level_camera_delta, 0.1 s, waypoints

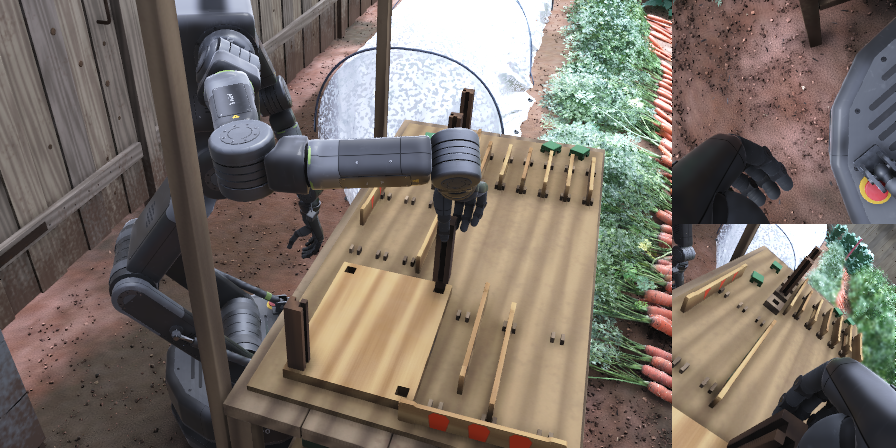R 181 643 905, 0 100 2, 32 -2 95, 21, tips 15 29 124, 21 66 125, 3 66 125, -12 60 122, -28 62 109. L -132 1260 1659, -65 76 -6, -76 -65 -5, 42, tips 15 -18 125, 21 -75 125, 4 -75 125, -12 -76 122, -27 -78 109. Base. Camera 1672, -1 57 82, 100 1 0

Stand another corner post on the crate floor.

R499503500500500500486t501512497i499493498m500496498r500500500 L500501501499501500499t500500499i500500500m500500500r500500500l500500500 B499500500
